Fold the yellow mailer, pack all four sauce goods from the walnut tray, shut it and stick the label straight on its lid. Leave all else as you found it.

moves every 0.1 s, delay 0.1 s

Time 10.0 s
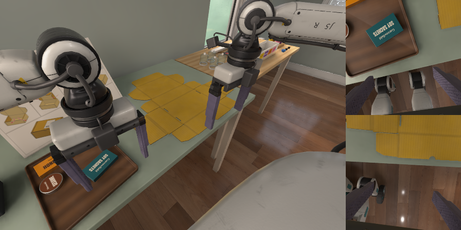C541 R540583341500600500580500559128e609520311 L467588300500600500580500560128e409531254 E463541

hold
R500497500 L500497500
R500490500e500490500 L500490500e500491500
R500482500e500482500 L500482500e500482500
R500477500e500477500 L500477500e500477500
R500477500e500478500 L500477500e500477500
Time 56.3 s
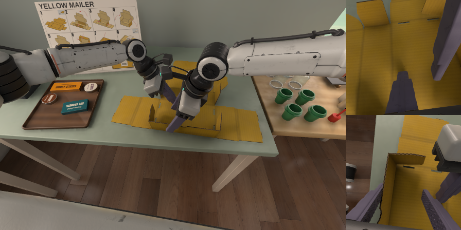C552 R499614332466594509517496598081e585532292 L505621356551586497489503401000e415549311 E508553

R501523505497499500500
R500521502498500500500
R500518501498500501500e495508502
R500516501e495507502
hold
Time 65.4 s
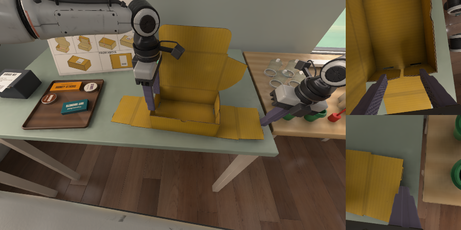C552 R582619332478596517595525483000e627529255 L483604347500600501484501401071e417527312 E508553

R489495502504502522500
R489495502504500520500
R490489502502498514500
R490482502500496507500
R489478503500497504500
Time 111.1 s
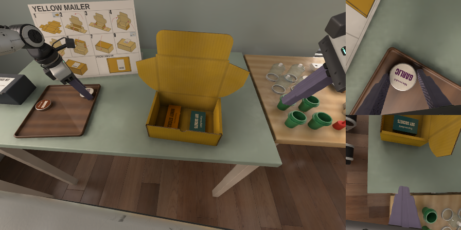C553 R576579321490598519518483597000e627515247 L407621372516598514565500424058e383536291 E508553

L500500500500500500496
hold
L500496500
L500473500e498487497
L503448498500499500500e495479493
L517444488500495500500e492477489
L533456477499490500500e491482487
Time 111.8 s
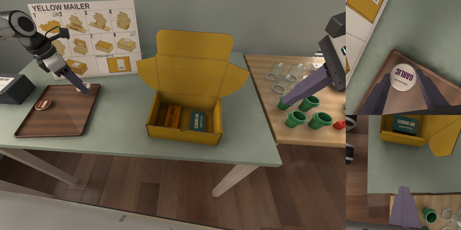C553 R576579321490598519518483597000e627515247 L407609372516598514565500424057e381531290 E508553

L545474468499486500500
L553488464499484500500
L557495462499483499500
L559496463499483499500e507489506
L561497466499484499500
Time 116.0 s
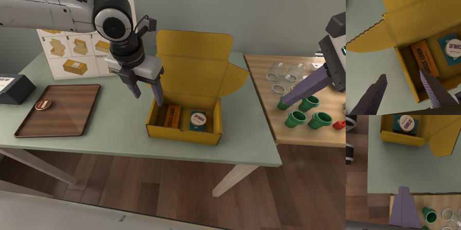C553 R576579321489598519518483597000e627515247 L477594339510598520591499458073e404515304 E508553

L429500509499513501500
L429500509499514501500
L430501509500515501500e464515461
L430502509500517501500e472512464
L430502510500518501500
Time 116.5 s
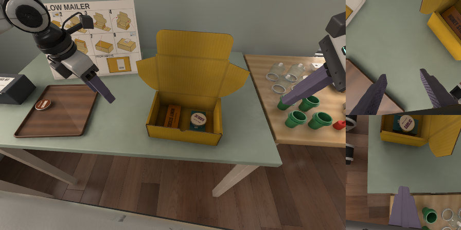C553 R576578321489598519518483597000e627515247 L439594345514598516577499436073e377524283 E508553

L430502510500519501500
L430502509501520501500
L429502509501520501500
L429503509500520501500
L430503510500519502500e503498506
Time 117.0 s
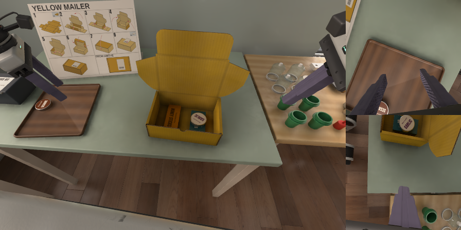C553 R576578321489598519518483597000e627515247 L400595350520598510549499413073e369530270 E508553

L430502510501519502500e506496513
L436507509501518501500e510498519
L448518507500515501500e514501524
L466519506500510502500
L486509504
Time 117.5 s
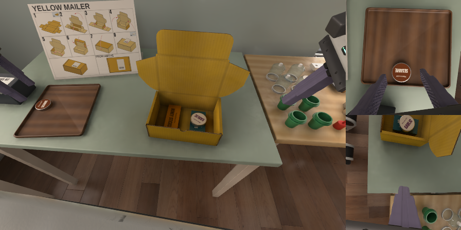C553 R576578321490598519518483597000e627515247 L366601354522598503519499402073e374530280 E508553

L498502502
hold
hold
hold
hold
hold
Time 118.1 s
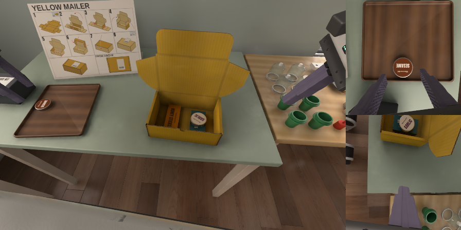C553 R576578321490598519518483597000e627515247 L365602354521598504518500402073e374531281 E508553

L500501501
hold
hold
hold
L503515501500500500496
L506530502
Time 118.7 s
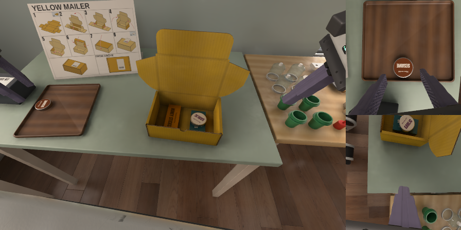C553 R576578321490598519518483597000e627515247 L366604355520598504518500402073e374531281 E508553

L507534501
L505529501
L504524501
L504519501
L502511501
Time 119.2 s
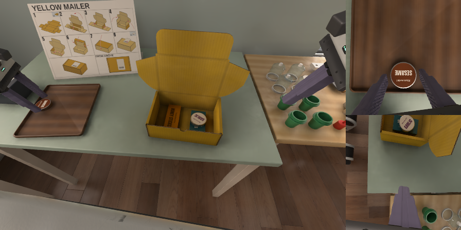C553 R576578321490598519518483597000e627515247 L369619355520598503518500402069e376537283 E508553

hold
L500500500
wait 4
L500500499
hold
hold
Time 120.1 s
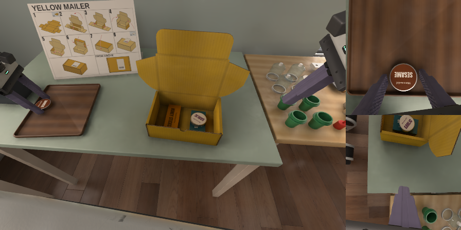C553 R576578321490598519518483597000e627515247 L369620355520598504518500402069e376537283 E508553

hold
L500500500500500500496
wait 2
L499500500500500500496
hold
L500500500500500500496
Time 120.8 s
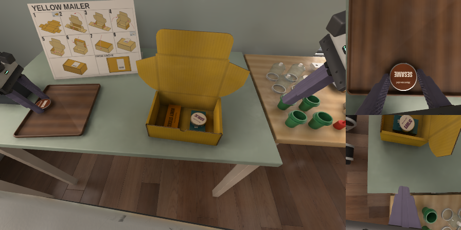C553 R576578321490598519518483597000e627515247 L369620355520598504518500402060e375537283 E508553

hold
L500500500500500500496
L500500500
hold
L501484500
L502457500
L513444498500497500500e492480485
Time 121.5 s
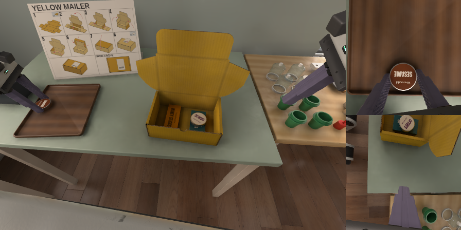C553 R576578321490598519518483597000e627515247 L369618355521598504518500402057e375536282 E508553

L533450495500491500500e489481479
L552466492500485500500
L564483490499482499500
L570494489499480499500
L572497490500480499500
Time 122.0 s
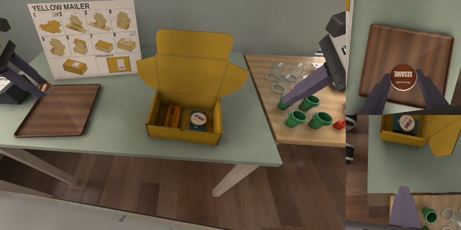C553 R576578321490598519518483597000e627515247 L393596352518598509541501409057e369530271 E508553

L572497489500480499500e503493505
L572498489499480498500
L572498490499480498500
L572498490499480499500
L572498490500480499500e526483534
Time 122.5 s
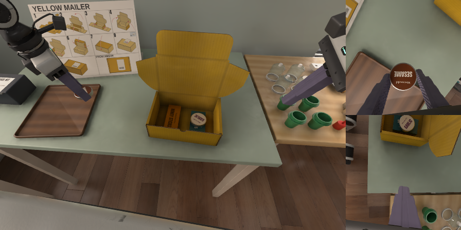C553 R576579321490598519518483597000e627515247 L428595346514598515569501428057e372527277 E508553

L572499490500480499500e532482537
L571499491500481499500e541482540
L571499492500482499500e549482540
L571500493500482499500e557484538
L571500493500482499500e563488534
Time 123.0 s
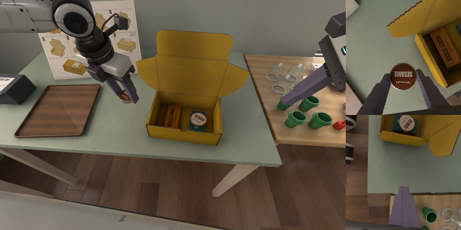C553 R576579321490598519518483597000e627515247 L466594341508598519590501456057e393517298 E508553

L567506493500483499500e562492527
L558517494500485499500
L540532496500490499500
L518546498
L503546500e509523507
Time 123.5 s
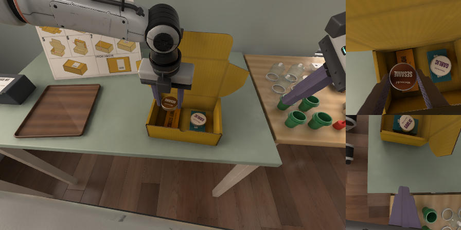C553 R576579321490598519518483597000e627515247 L499602337502598520599501483057e425516312 E508553

L499535501e503517504
L499520501e501510502
L499509500e501504501
hold
hold
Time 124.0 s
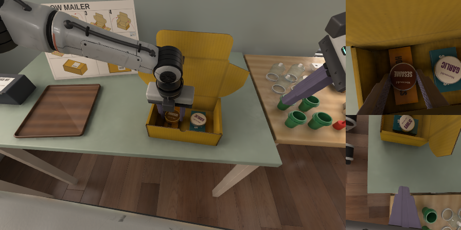C553 R576579321490598519518483597000e627515247 L500618337503598521599500483057e428524314 E508553

hold
R500500500500500500540 L500500500500499500517
R500500500500500500540
R500500500500500500540
R500500500500500500540
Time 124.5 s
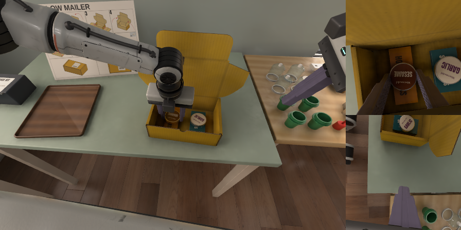C553 R576579321490598519518483597003e627515247 L500618337503598521599500484057e428524314 E508553

R500500500500500500540
R500500500500500500519
hold
hold
L499486499
L499461497
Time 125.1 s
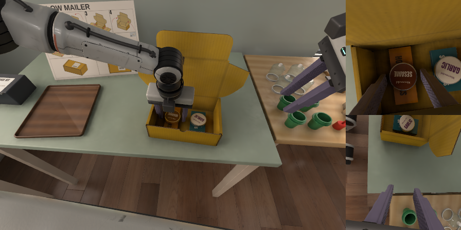C553 R576579321490598519518483597044e627515247 L500617337503598521599500484074e428523314 E508553

R498497500 L497445496500504500500e487472491
R494492501500501500500 L492442497500510501500e483470488
R490486502499502500500 L487448498500517502500
R487482502499503499500 L482458500500523503500
R484479503499503499500 L479465503500526504500
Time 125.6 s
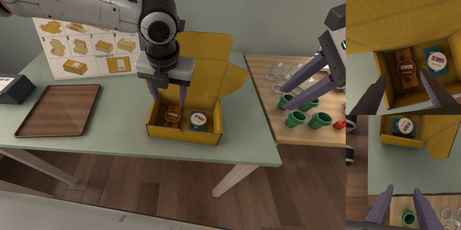C553 R573574322490598519520484597044e625512250 L495589336505598521594502466074e417510308 E508553

R484478504499504500500 L478467504500527504500
R484478503499504500500 L478467503501528504500
R485479503499503500500 L478467503501528504500e479493487
R484481507499503500500 L479469506500528504500e484494489
R486485514499503500500 L480473513500528504500e488498493
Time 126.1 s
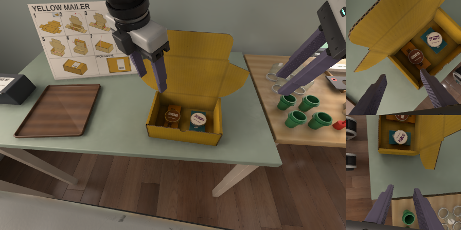C553 R565564323492598518526485595044e620506255 L485573337509598518568508427074e407507303 E508553

R487492523498503500500 L481480523500528504500
R489498533498504500500e476492525 L483486533501528504500
R490503540499504500500 L484491539501527504500
R491505543500503499500 L485493542501528504500
R493504534500502499500 L489495534501522503500
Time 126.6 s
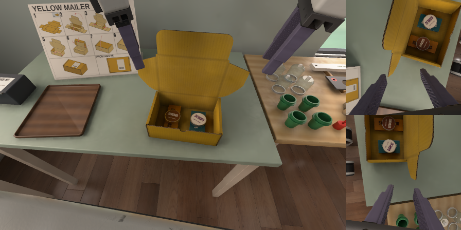C553 R558560340493599515533488594044e605502271 L474562354511599513517511402074e407510303 E508553

R497502517 L494498517501510501500
hold
hold
hold
hold
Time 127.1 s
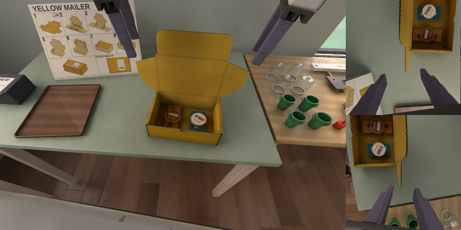C552 R557561346494599515534488593044e602503274 L472561360511599512503512401074e408511305 E508553

R495516502 L504516500500500500471
R491532503e499509506 L508532500e500509503
R489538504e498510507 L510538500
R489531502e498510507 L511531498
R493518500e499506504 L507518498
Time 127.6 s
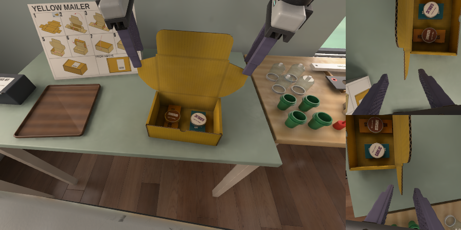C553 R554572347494599515534488593044e601506276 L474572360511599512503512401055e408514305 E508553

L502506499
hold
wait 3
R500500500500500500472 L500500500500500500472
hold
L500500500
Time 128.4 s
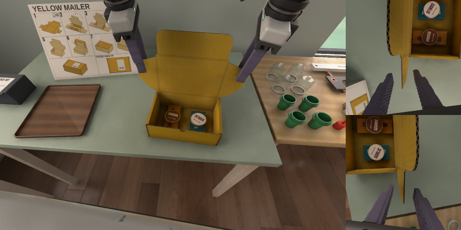C553 R552577348494599515534488593044e601507277 L476576360511599512503512401045e409515306 E508553

hold
hold
hold
hold
hold
R500500500500503501500 L500500500500498500500
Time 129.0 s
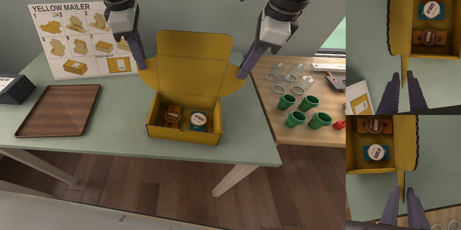C553 R552577348494599515534488593016e601507277 L476576360511599512503512401017e409515306 E508553

R500500500500507502500 L500500500500493499500
R500500500499510502500 L500500500499490499500
R500500500499512501500 L500500500499489499500
R499500497499516502500 L500500497499484498500
R497500493500523504500 L501500493498476496500
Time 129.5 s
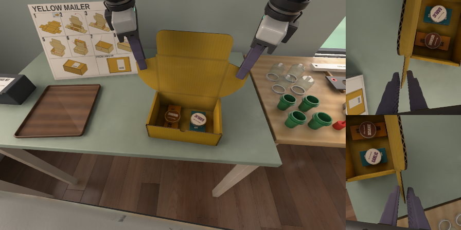C553 R552577348494599515549490586016e601507277 L476576359511599513519511402017e409515306 E508553

R495499490500528505500e503491492 L501499489498471495500
R495499489500530505500 L501499488498470495500
R493499490501531505500 L503500488499470495500e494494495
R492499491501531506500 L505500489500470494500e494493495
R491499492502530506500 L507500489500470493500e495494495
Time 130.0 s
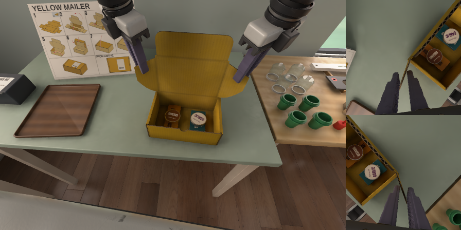C553 R549576342495598520590496544017e603502273 L477576353512598517571504430018e404513303 E508553

R490499493503530506500 L508500489500470493500
R489500493504530507500 L508500490501470492500
R488500494504530508500e498489494 L509500491501470491500
R487500495503529510500e497489495 L510500492500471490497
R486499497503529511500 L512500493500471489496
